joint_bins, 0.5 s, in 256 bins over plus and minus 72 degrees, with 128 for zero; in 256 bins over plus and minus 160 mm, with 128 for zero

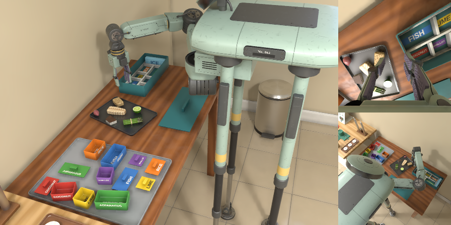R joints 71 108 -84 113 -72 90 71, 658 -104 104, 0 -3 -100, -49 -87 2, 48. Torso joints 566. Base. Camera -110 1132 961, 32 -74 -60, -93 -36 -5

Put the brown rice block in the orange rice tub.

117 126 120 132 125 120 151 102 128 128 128 128
